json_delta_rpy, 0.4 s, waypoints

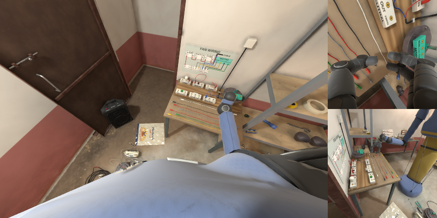R 631 -592 913, 29 -36 -89, 53 -71 47, 20, tips 0 -22 159, 15 21 160, -15 21 160. Base. Camera 122 -13 1735, 53 -4 -84, -8 -100 0

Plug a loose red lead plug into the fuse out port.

{"arm": {"position": {"x": -81.5, "y": -52.0, "z": -50.4}, "rotation": {"roll": 10.4, "pitch": 15.3, "yaw": 18.9}, "thumb": {"thumb_x": 0.0, "thumb_y": 0.1, "thumb_z": 0.0}, "index": {"index_x": 0.0, "index_y": 0.6, "index_z": 0.1}, "middle": {"middle_x": 0.0, "middle_y": 0.4, "middle_z": 0.0}}, "base": {"forward": -0.1, "left": 0.0, "turn_left": 0.0}}
